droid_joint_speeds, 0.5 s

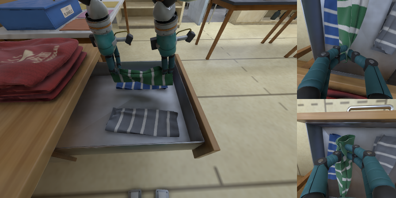R joints 77 26 -78 72 -115 81 58, 525 -71 794, 15 -15 -98, -98 -12 -13, 0, tips 0 -8 144, 12 4 146, -12 3 145. L joints 86 39 -99 79 -95 58 -113, 527 131 792, 13 1 -99, -99 -9 -13, 0, tips 0 9 145, 12 -5 146, -12 -5 145. Torso joints 488. Base. Head 0 52. Camera 183 0 1038, 62 0 -79, 0 -100 0

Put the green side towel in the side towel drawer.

[-0.04, -0.04, -0.02, -0.08, -0.03, -0.07, -0.02, 1.00, 0.000, 0.000, 0.000, 0.000, 0.000, 0.000, 0.000, 0.000, 0.000, -0.06, -0.05, -0.02, -0.07, -0.05, -0.05, 0.00, 1.00, 0.000, 0.000, 0.000, 0.000, 0.000, 0.000, 0.000, 0.000, 0.000, 0.000, 0.000, 0.000, 0.000, 0.00, 0.00]
